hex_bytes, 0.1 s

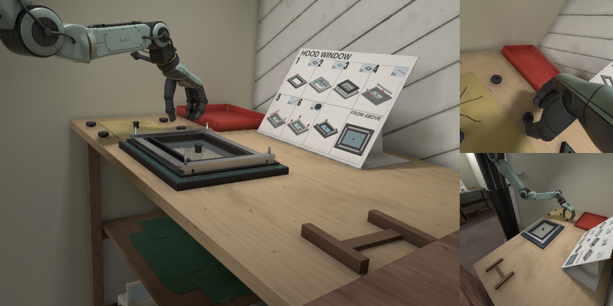R -136 232 1282, 0 100 0, 67 0 74, 47, tips 19 23 148, 27 89 150, 5 89 150, -16 89 145. Base. Camera 283, 1 26 97, 100 -5 0

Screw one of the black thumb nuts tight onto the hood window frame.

8017FC805800800800984800800800800800800800800800800800800800800800
